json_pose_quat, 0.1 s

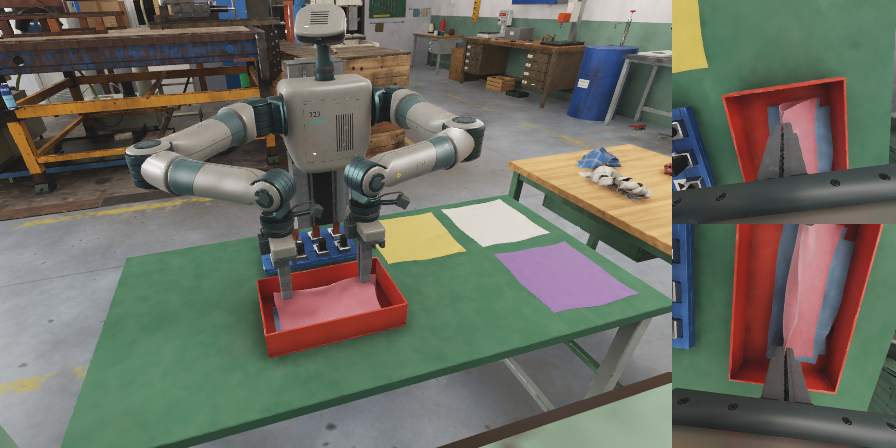R 644 -260 85, 0 0 -100, 100 0 0, 2. L 644 -71 86, 1 0 -100, 100 0 1, 2. Base. Camera 1310 -316 653, -83 22 -51, 27 96 -3
{"right": {"position": [0.644, -0.260, 0.085], "rotation": [0.001, 0.708, 0.707, 0.002], "gripper": 0.002}, "left": {"position": [0.644, -0.071, 0.086], "rotation": [0.002, 0.707, 0.707, 0.002], "gripper": 0.002}, "base": [0.000, 0.000, 0.000]}

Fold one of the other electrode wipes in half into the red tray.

{"right": {"position": [0.622, -0.260, 0.072], "rotation": [-0.001, 0.708, 0.707, 0.001], "gripper": 0.001}, "left": {"position": [0.623, -0.070, 0.072], "rotation": [0.002, 0.707, 0.707, 0.000]}}
